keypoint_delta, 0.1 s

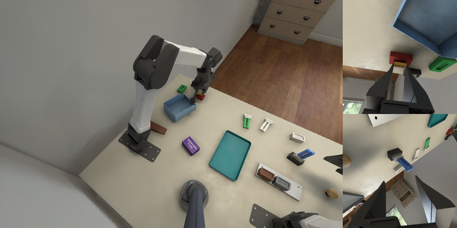R 556 515 145, -7 65 76, -77 -52 37, 75. L 155 594 559, 22 91 35, -83 -1 56, 29. Camera 635, 0 82 57, 100 0 0

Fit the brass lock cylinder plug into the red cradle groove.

L500504500503501497496501502
